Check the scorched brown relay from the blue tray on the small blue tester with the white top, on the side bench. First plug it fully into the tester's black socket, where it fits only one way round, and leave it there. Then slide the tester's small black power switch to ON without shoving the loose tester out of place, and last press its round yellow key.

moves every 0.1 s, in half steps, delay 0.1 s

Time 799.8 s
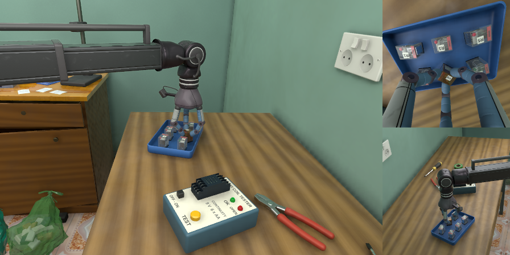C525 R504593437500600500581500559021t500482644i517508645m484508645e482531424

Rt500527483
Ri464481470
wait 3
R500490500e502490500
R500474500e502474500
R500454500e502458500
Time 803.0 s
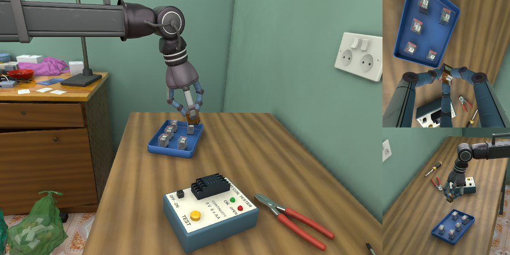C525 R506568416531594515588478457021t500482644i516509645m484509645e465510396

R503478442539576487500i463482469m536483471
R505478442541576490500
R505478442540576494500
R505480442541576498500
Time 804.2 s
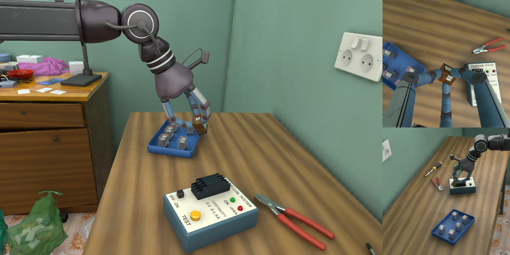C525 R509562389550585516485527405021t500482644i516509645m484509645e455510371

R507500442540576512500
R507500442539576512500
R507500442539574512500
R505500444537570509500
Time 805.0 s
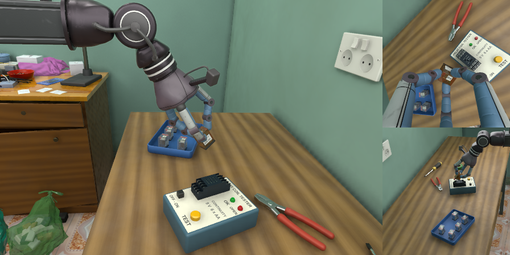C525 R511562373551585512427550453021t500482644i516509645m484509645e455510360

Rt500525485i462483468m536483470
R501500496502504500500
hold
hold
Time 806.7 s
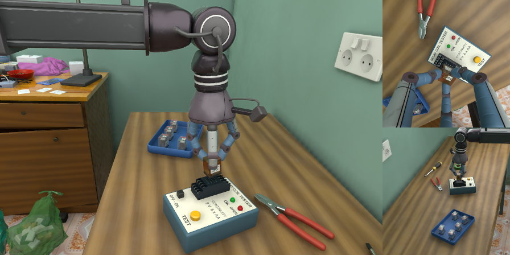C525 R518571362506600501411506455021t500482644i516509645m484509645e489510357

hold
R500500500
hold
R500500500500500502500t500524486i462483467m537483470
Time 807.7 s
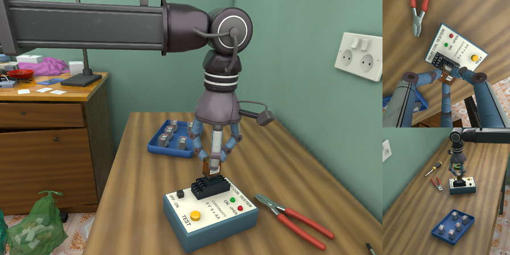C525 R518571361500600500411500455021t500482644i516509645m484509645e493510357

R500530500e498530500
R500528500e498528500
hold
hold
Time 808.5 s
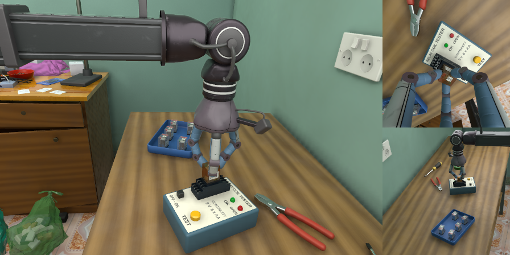C525 R517575361500600500411500455020t500482643i516509644m484509645e493514357

hold
R502508500
R502506500
hold
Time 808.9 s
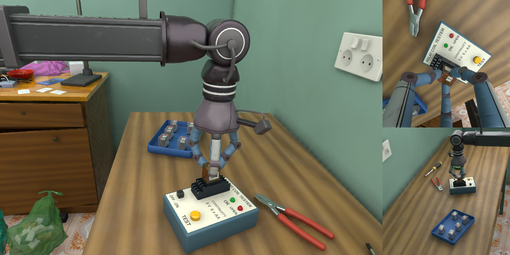C525 R517576361500600500411500455020t500482643i517508644m484508644e493515357

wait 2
R502502500
R502496500
R502494500
R502494500
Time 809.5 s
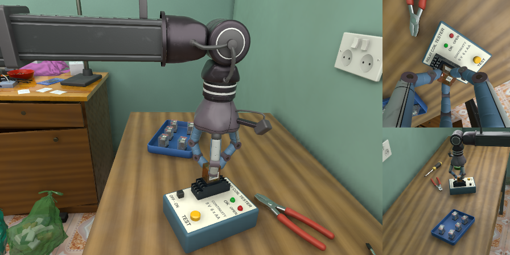C525 R517575361500600500411500455020t500482643i516508644m484508644e493514357

hold
hold
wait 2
R500500500500500500500
hold
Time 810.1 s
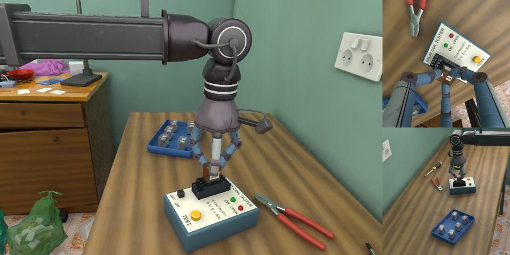C525 R518575361500600500411500455021t500481644i516508644m484508645e493513357

hold
R498498500
hold
R500500500
R500500500
hold
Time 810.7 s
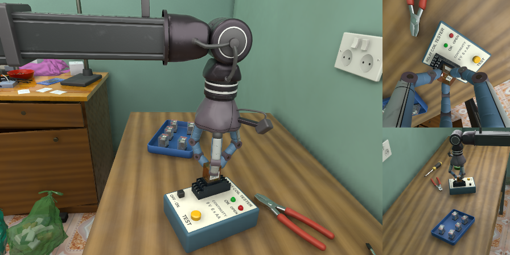C525 R518575361499600500411499455021t500481644i516508644m484508644e493514357

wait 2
Rt500520490i474486483m526486483
Rt500506497i491495496m509495496
Rt500499500i500500501m500500501
Rt500499500i501501500m499501500
Rt500499500i501501500m499501500
Rt500499499i501501499m499501499
Rt500493500i507504500m493505500
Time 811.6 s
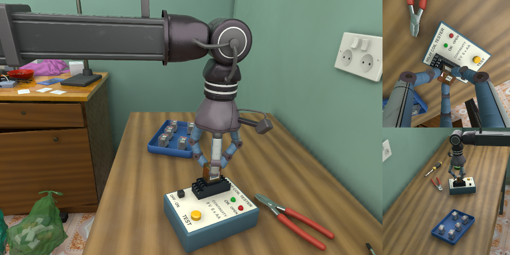C525 R518575361499600500411499455026t500478644i519509645m481509645e493514357

Rt500487502i511508501m489508501
Rt500489502
Rt500494502i506505501
Ri502502501m498502501
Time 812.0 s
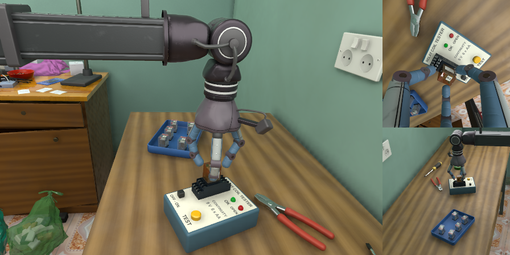C525 R518575361500600500411499455050t500467646i529516646m471516646e493514357

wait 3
R500500500500500498500
R498498500502500488500
R496496499504500478500
R494492499507500463500
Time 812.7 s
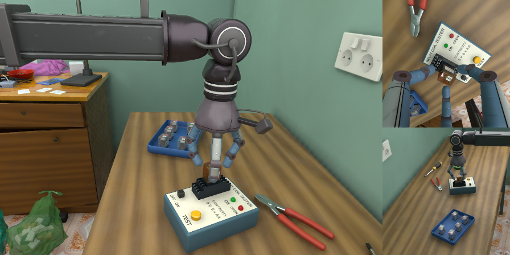C525 R518575362502600500411502455051t500466646i529517647m471517647e491514357

R492484498510500449500
R487472495512500439500
R477460493511500435500
R463452489510500437500
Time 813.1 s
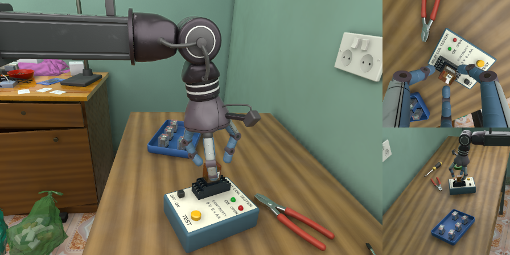C525 R517573361528596505414527456051t500466646i529517647m471517647e472514354

R448448484509500445500
R429460476506500460500
R420474472
R428488474
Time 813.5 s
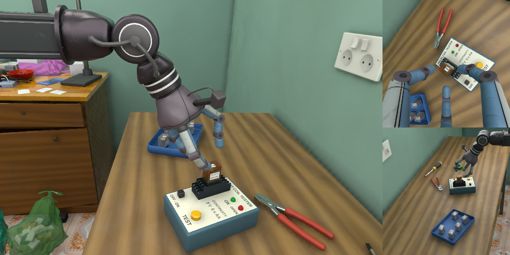C525 R510565359553584509425551458051t500466646i529517647m471517647e450513349

R445496481
R468500488
R483500493
hold
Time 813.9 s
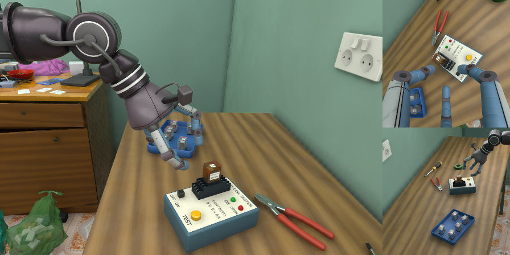C525 R501564356555583509427553458051t500466646i529517647m471517647e442513347

hold
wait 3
Rt500501500
Rt500515500i496499502m503498502
Rt500532501i492498506m506496506
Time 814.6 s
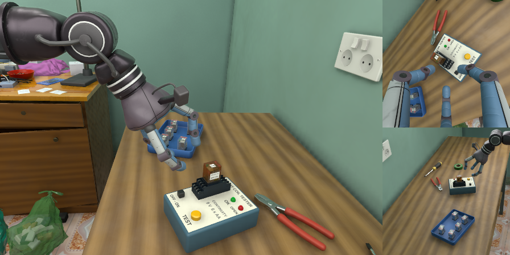C525 R501564356555583509427553458051t500467646i529517647m471517647e442513346

Rt500550493i487496508m511493508
Rt500551485i489497506m509494506
Ri488496503m511493503
hold
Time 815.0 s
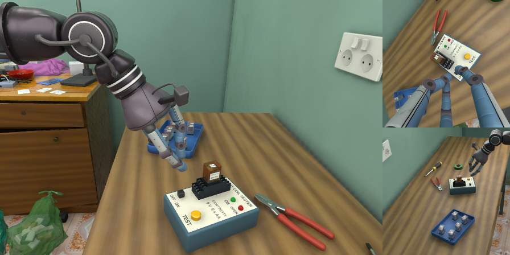C525 R501564356555583509427553458030t500520640i519515655m479512655e442513346

Rt500505496
Rt500496502i495496496m506496495
Rt500487508i496495483m506497483
Rt500478511i500496465m502500465
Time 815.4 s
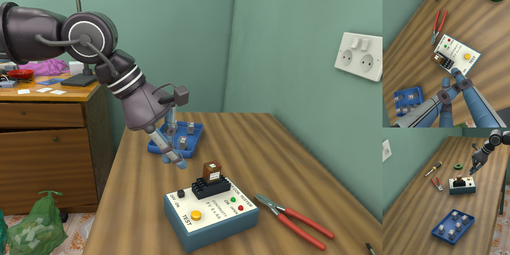C525 R501564356555583509427553458022t500528634i511511654m488506654e442513346

Rt500476511i505499458m496503459
Rt500482508i508503471m492505471
Rt500486507
Rt500491504i503503493m497503493
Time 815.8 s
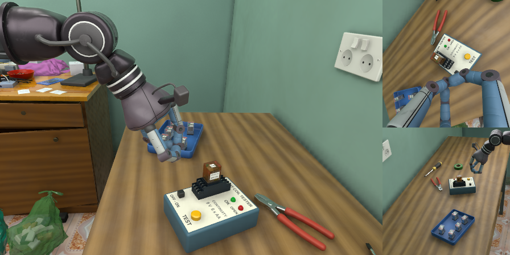C525 R501564356555583509427553458008t500505645i514507613m486507613e442513346

Rt500496501
R500502500i501501497m498501497
R500510500e498512502
R500526500e498528502
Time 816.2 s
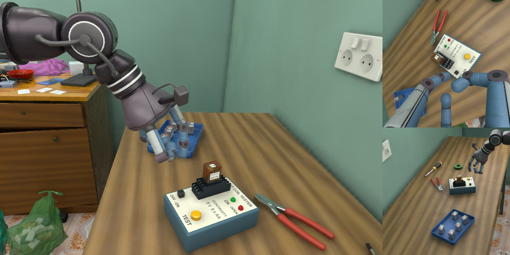C525 R501565356555583509427553458009t500501647i516509609m484509609e442514346

R500546500e502542502
R500564500e504556501
R500574500e506562501
R500574500e506562501
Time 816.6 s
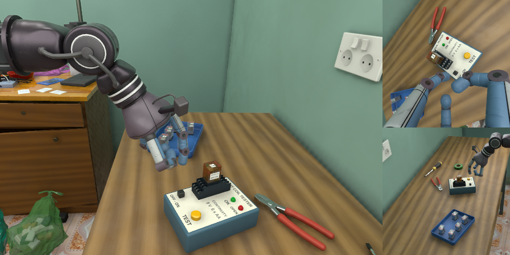C525 R501571356555583509426553458009t500500647i516509608m483509608e443521347

R500572500e504562501
R498568500e498562500
R498558500e492562500
R498540500e492544500
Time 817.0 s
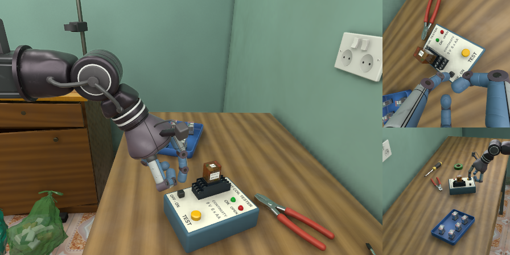C525 R501581356554584509426552458009t500500647i516509608m483509608e443531347

hold
R500506500
hold
hold
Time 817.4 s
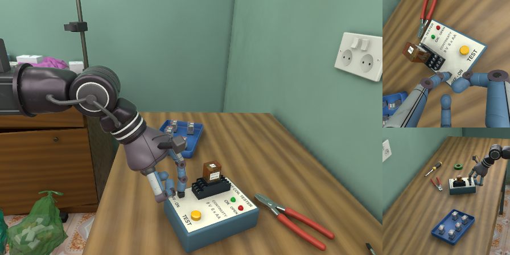C525 R501585356556583509427554458009t500500647i516509608m483509608e442534346

R502502498
R505504497
R505504493500502502500
R508504491
R509504487
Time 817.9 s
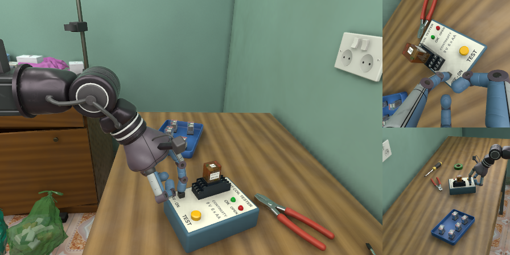C525 R501585355556583509427554458010t500499647i516509608m483509608e442534346

R511502488500502502500
R510502490
R507500493500502500500t500502500
R505494495499502494500
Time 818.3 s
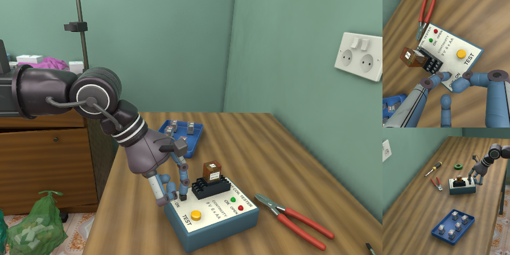C525 R502585353556583508426554459009t500500647i516509608m483509608e443534345

R502488498500500490500
R500488500500500490500
hold
Rt500499500
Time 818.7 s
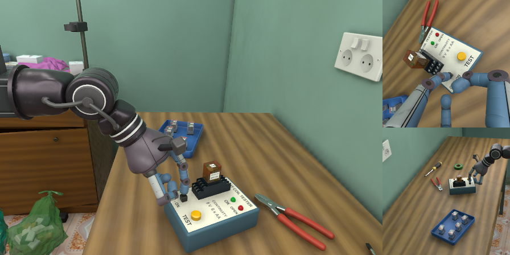C525 R502583353559580508429557459010t500501647i516509608m483509608e441534344

hold
hold
R506498491500502498500
R512498480
R521496465500506498500
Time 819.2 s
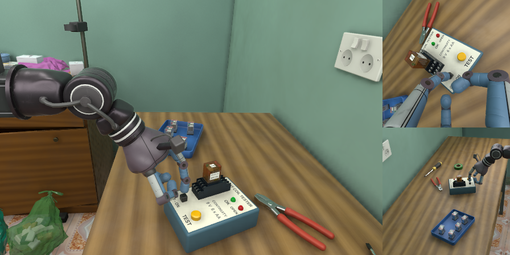C525 R503583352560580508429558460009t500500647i516509608m483509608e441534344

R527498456500508498500
R530500453500508500500
R530504453500508502500
R523508464499506506500
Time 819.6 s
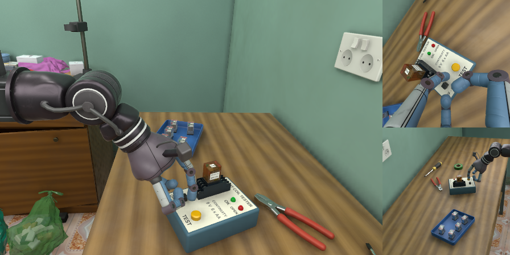C525 R507583345560579506428558462009t500500647i516509608m483509608e445534339

R515512474500504510500
R509514485500502512500
R505516495499500514500
R502516498499500514500
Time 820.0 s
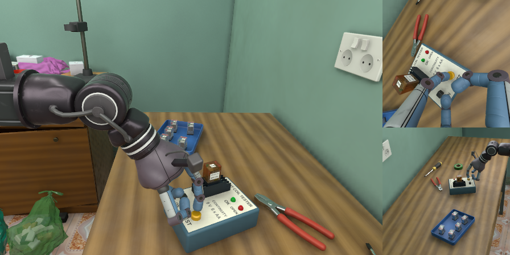C525 R509585342556583505424554464009t500500647i516509608m483509608e450534337

R502514500499500514500
R500510500
hold
R500504500
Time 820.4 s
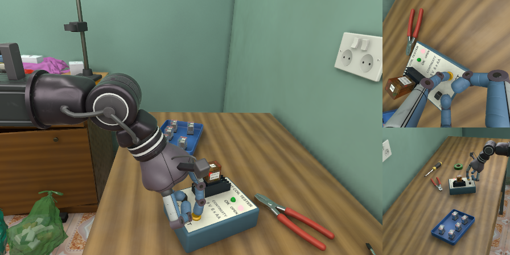C525 R509587342551586504421549464010t500499647i516509608m483509608e453534337

hold
Rt500502499
hold
R502502500
R502494500t500503499e502492502
R502482500e502480502
R500462500e500462502
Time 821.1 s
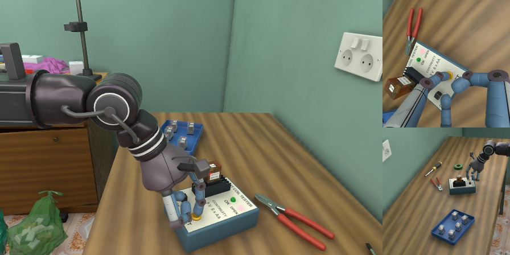C525 R509586342551586504421549464009t500500647i516509608m483509608e453533337

R500442500e496448501
R500426500e492440500
R500424500t500499500e492438500
R500424500e494436501
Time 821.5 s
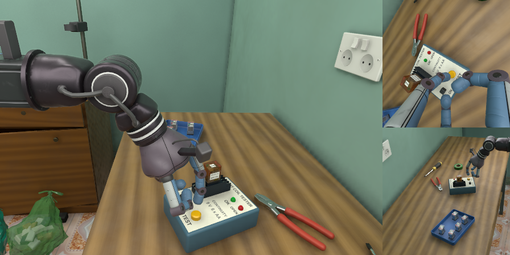C525 R509577342552585504421550464010t500501646i516509608m483509608e452525337

R500428500e496438501
R500428500e498438502
R500430500e500438502
R500430500e500438502
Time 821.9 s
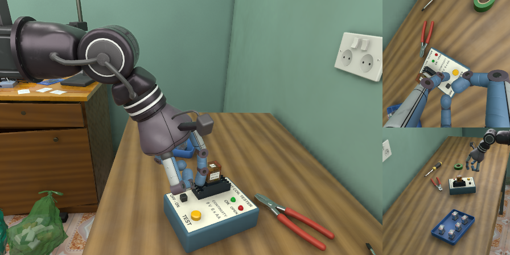C525 R509567342552585504421550464009t500500646i516509608m483509608e452515337

R500436500499500504500e504438501
R500450500e506446501
hold
hold
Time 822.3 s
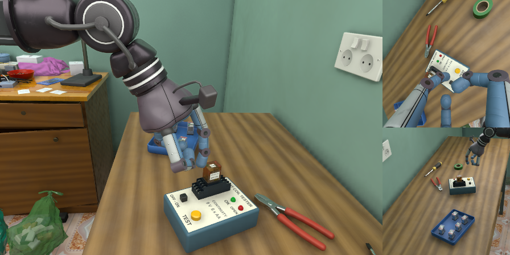C525 R509559342551586504421549463009t500500646i516509608m483509608e453506338

hold
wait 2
Rt500494503i501501505m499501506
Rt500473508i510506523m491506523
Rt500450508i532518538m469518538
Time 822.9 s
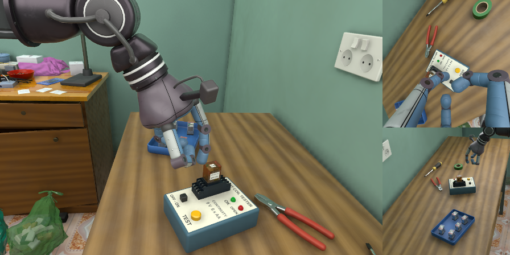C525 R509558342551586504421549463016t500493650i518510615m482510616e453506338

Rt500433500i546527533m454527533
Rt500443493i542524517m458524517
Rt500464491
Ri513507498m487508498
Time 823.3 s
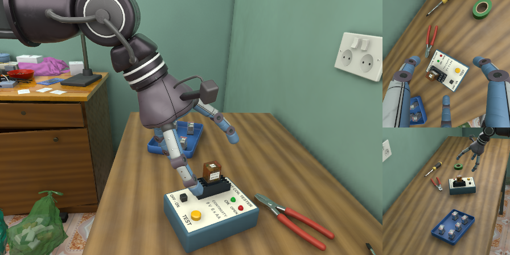C525 R509558342551586504421549463134t500423649i564537648m435537648e453506338

Rt500495498
Ri504502499
hold
hold
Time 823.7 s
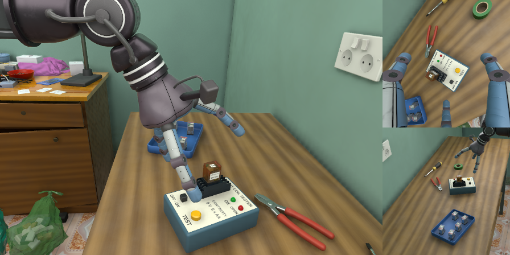C525 R509558342551586504421549463142t500418647i571541647m429541647e453506338

hold
hold
hold
hold
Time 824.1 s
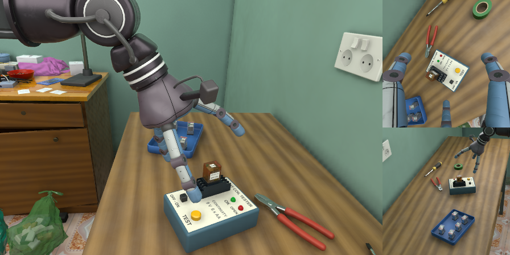C525 R509558342551586504421549463142t500418647i571541647m429541647e453506338

hold
hold
hold
hold
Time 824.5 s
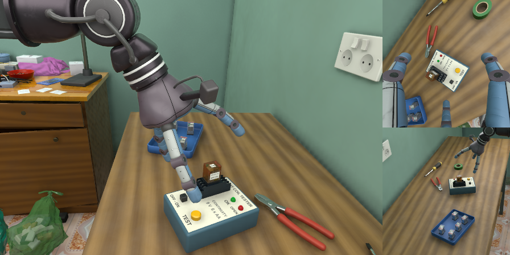C525 R509558342551586504421549463142t500418647i571541647m429541647e453506338

done
